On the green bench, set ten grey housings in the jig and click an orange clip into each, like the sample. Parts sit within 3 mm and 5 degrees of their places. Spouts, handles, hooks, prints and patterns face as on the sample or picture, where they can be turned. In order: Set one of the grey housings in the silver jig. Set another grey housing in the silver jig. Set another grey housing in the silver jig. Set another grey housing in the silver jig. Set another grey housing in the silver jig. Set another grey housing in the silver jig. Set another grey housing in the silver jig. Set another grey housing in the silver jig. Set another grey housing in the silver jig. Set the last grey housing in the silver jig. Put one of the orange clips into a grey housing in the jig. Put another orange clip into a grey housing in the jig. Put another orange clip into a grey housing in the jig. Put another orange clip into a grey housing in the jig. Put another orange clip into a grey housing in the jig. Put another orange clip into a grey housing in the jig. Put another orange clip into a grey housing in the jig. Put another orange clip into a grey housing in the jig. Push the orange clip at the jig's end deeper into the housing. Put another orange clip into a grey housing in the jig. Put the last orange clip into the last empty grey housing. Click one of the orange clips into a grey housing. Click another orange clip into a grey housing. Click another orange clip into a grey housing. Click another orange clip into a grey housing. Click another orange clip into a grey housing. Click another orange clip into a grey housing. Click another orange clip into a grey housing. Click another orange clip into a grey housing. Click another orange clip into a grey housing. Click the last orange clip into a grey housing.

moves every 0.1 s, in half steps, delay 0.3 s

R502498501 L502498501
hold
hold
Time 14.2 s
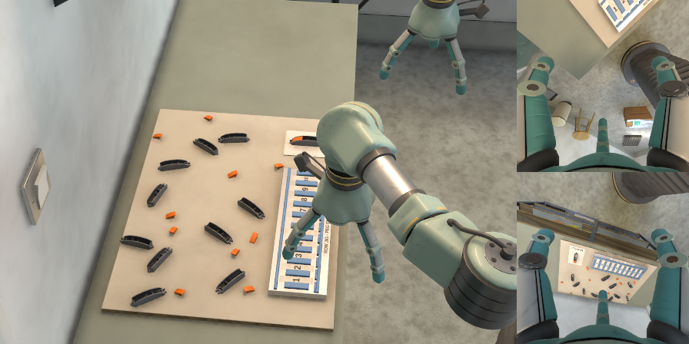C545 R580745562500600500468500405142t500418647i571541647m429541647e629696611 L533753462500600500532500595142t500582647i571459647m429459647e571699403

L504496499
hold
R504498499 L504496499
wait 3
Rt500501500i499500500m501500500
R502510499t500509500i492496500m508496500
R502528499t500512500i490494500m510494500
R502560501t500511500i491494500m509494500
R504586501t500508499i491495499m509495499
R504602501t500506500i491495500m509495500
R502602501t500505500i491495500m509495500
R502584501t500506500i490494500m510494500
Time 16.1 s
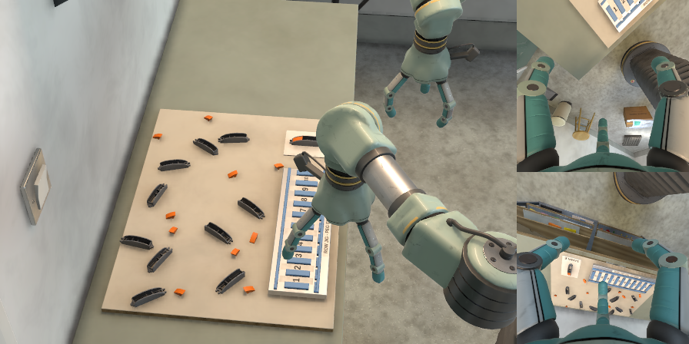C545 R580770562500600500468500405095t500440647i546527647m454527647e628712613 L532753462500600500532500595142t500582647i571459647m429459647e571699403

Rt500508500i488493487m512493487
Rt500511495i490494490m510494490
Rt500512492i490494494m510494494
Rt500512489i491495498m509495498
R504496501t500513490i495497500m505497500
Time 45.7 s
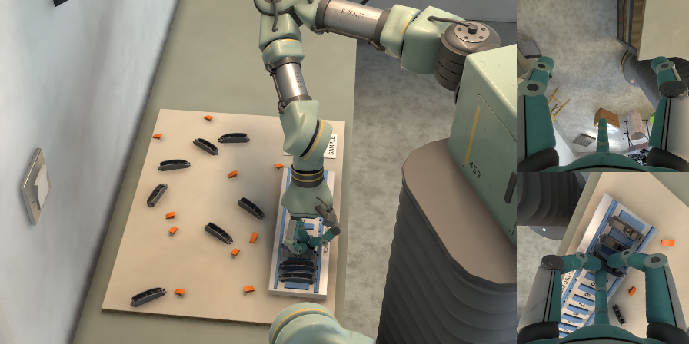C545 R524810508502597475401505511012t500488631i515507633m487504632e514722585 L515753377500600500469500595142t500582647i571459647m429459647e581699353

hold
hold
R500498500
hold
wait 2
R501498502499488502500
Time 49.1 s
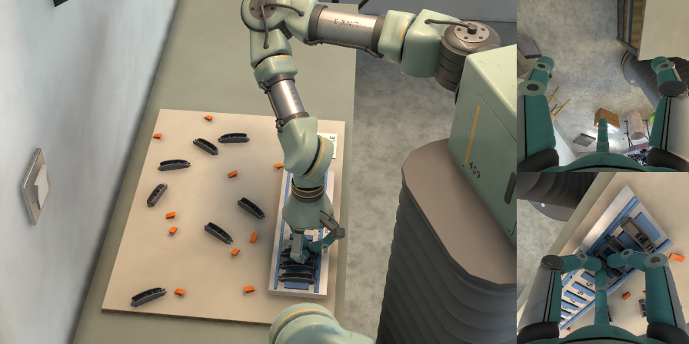C545 R524814508502599490400501492012t500489630i515507633m487503632e508722574 L515753377500600500469500595142t500582647i571459647m429459647e581699353

Rt500492502i503504500m495507501
Rt500494501
Rt500497500i501501500m498502500
Rt500500499
Rt500501500
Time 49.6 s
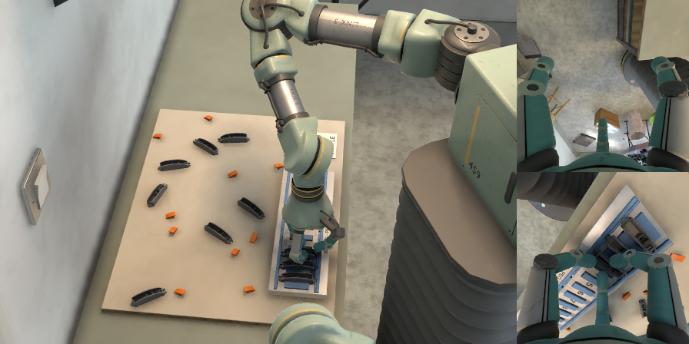C545 R524814508502599490400501492024t500480633i517510633m483510633e508722574 L515753377500600500469500595142t500582647i571459647m429459647e581699353

hold
R502494501
R501488502
R491478505502506499500
R468470513504518499500
R438468523509534495500
R398476536513552494500
R371486545517568493500
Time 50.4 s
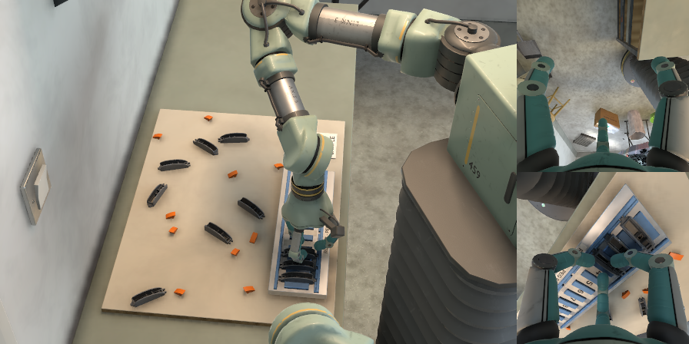C545 R523812508502599490400501492026t500479633i518511633m482511633e508721575 L515753377500600500469500595142t500582647i571459647m429459647e581699353

R353494553519576495500
R356500551520576497500
R375510544518566499500
R406516534515552502500
R444518522509530502500
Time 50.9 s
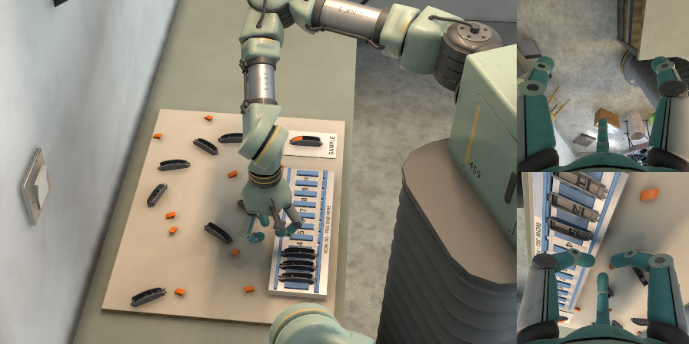C545 R502808516504600498405504531026t500479633i518511633m482511633e510716579 L515753377500600500469500595142t500582647i571459647m429459647e581699353

R474514511505514503500
R495508504
hold
R502500501500500500500
hold
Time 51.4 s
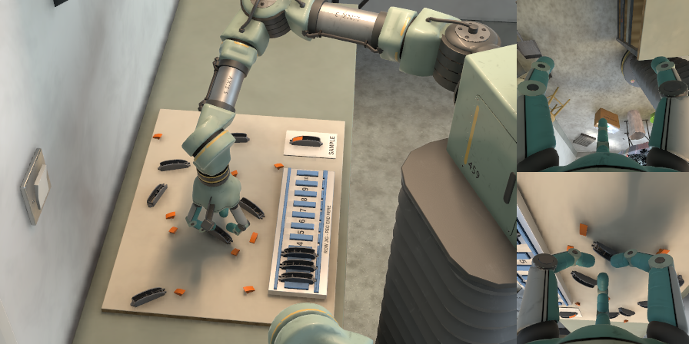C545 R482812523506600507422501563026t500479633i518511633m482511633e508718574 L515753377500600500469500595142t500582647i571459647m429459647e581699353

hold
R504508499
R503518497
R503524497
R501522498
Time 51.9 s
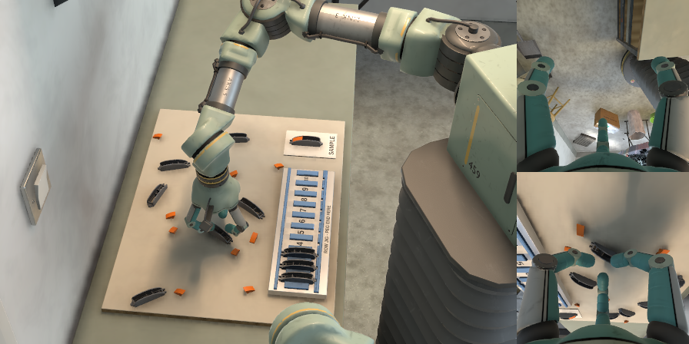C545 R482812524506600507422500563026t500479633i518511633m482511633e508719574 L515753377500600500469500595142t500582647i571459647m429459647e581699353

R500516500
R502510501
R502504501
hold
hold
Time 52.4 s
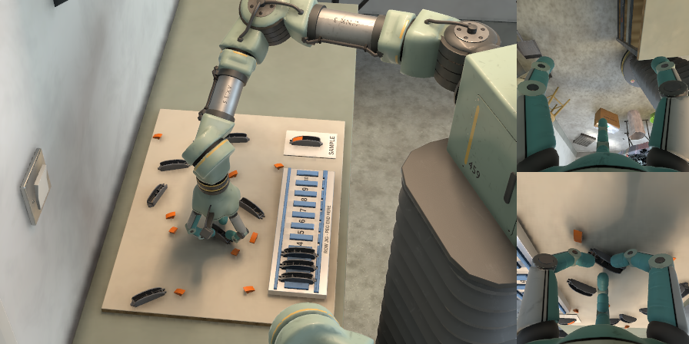C545 R482817523506600507422500563026t500479633i518511633m482511633e507721573 L515753377500600500469500595142t500582647i571459647m429459647e581699353

hold
Rt500508500i496497500m507496500
R502496501500498500500t500510500m509495500
Rt500505500i496497500m504497500
R502494501t500504500i495497500m505497500
R502482501t500499499i497499498m503499498
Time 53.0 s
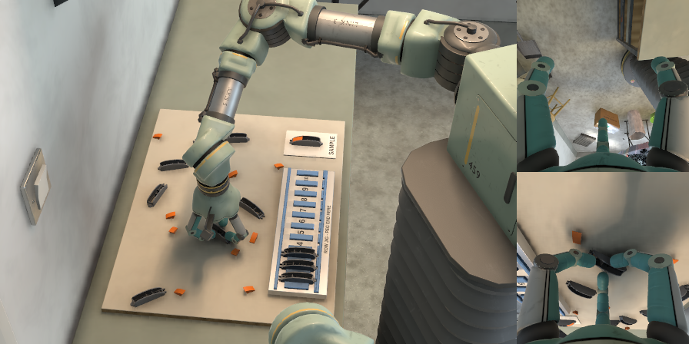C545 R482818523506600507422500563021t500482633i516510633m484509633e507722573 L515753377500600500469500595142t500582647i571459647m429459647e581699353

R504464501498506501500t500502498i495498496m506498496
R512444499499520502500i494498495m506498495
R522436496497540503500i494498496
R536448494497564503500
R546470494495584504500
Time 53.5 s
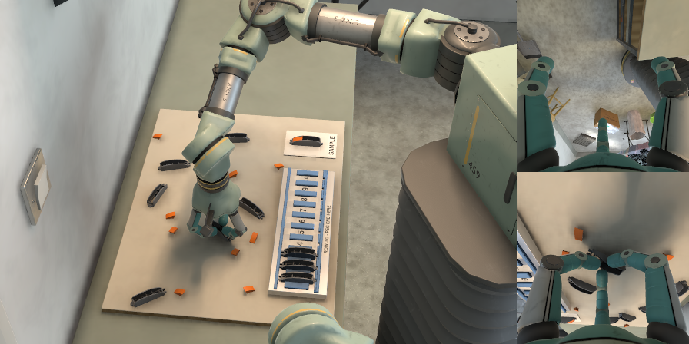C545 R482814523506600506423500564013t500487632i515507633m487506633e507720573 L515753377500600500469500595142t500582647i571459647m429459647e581699353

R554488494492598502500
R554496492492604502500
R554496492491606498500e522524535
R554498492493606496500e521524532
R556498491492606494500e521522530
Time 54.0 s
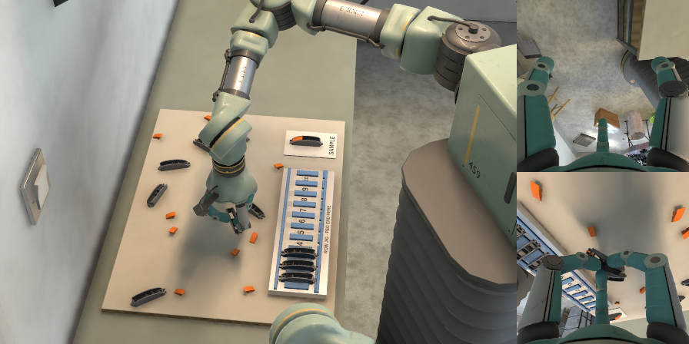C545 R490806522505600500467502594012t500488631i515506633m487505632e511718581 L515753377500600500469500595142t500582647i571459647m429459647e581699353

R556498491492606492500
R556498493492606492500
R556498493491606488500
R556498493490604486500
R556500491491604484500
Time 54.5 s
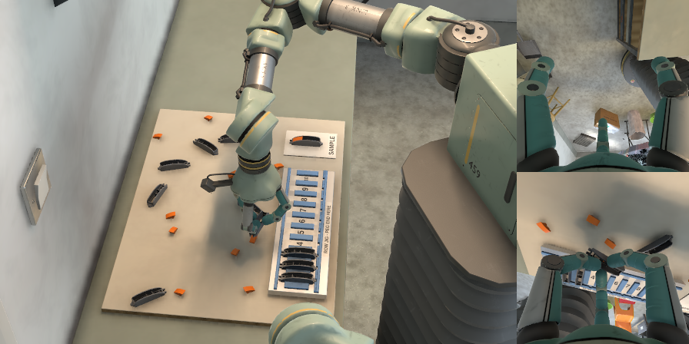C545 R502807519504599490544507589012t500488631i515506633m487505632e516723589 L515753377500600500469500595142t500582647i571459647m429459647e581699353

R556500491491604482500
R554502492491602482500
R546510494491588482500e521524517
R538518494494570485500
R524520496495544489500
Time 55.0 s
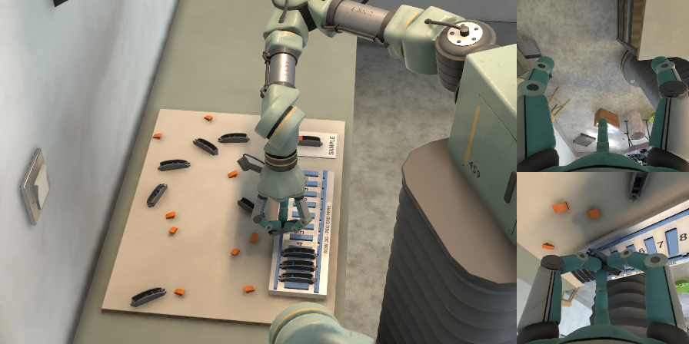C545 R513807517503598480595503531012t500488631i515506633m487505632e522730595 L515753377500600500469500595142t500582647i571459647m429459647e581699353

R514518496498524494500
hold
hold
R502500501
hold
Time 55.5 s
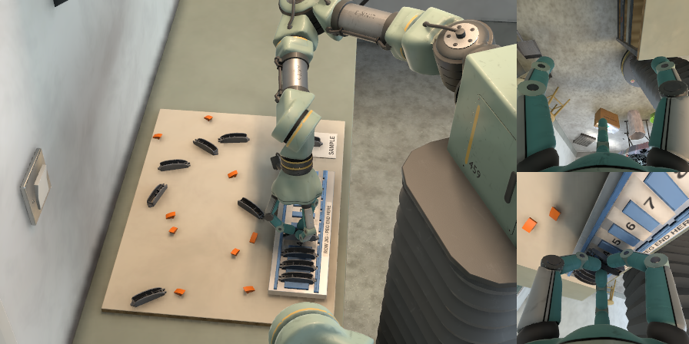C545 R519810516502597475599495490012t500488631i515506633m487505632e526735598 L515753377500600500469500595142t500582647i571459647m429459647e581699353

R502498501
hold
R501498498504494501500
R501500498507490502500
R503504495509488502500
R503506497506490500500
R502506499
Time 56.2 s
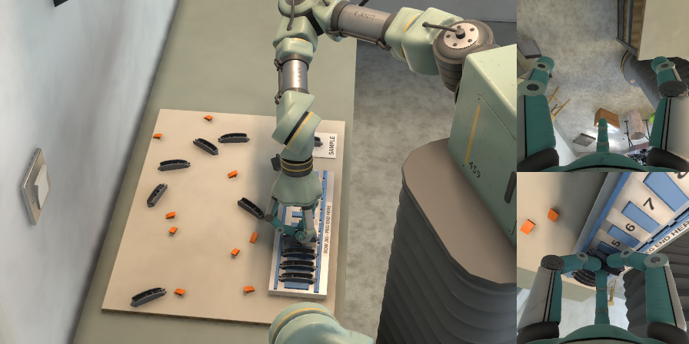C545 R519811516503597477600495492012t500488631i515506633m487505632e526735598 L515753377500600500469500595142t500582647i571459647m429459647e581699353

R502506501
R501504502502500499500
R501504502504500501500
R500502500511500503500
R501502498518502505500
